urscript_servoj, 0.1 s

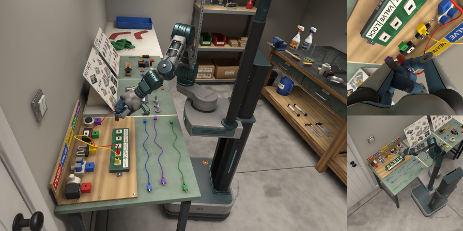R joints 46 -113 20 113 36 17 37, 525 212 158, 66 12 -74, 73 12 67, 0, tips 0 21 129, 9 0 151, 0 -19 96, -10 0 152. Torso joints 586. Base. Camera 292 1101 834, -4 -80 -59, -100 -1 8
servoj([0.7993, -1.9651, 0.3452, 1.9797, 0.6289, 0.2894, 0.6441])
rq_move(255)
set_thumb([0.000, 0.021, 0.129])
set_index([0.009, 0.000, 0.151])
set_middle([0.000, -0.019, 0.096])
set_ring([-0.010, 0.000, 0.152])
set_torso([0.586])
set_base([0.000, 0.000, 0.0000])

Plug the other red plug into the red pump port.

servoj([0.6992, -1.9116, 0.3021, 1.8556, 0.7007, 0.4385, 0.5575])
set_thumb([0.000, 0.028, 0.122])
set_index([-0.007, 0.000, 0.140])
set_middle([0.000, -0.023, 0.099])
set_ring([0.006, 0.000, 0.142])
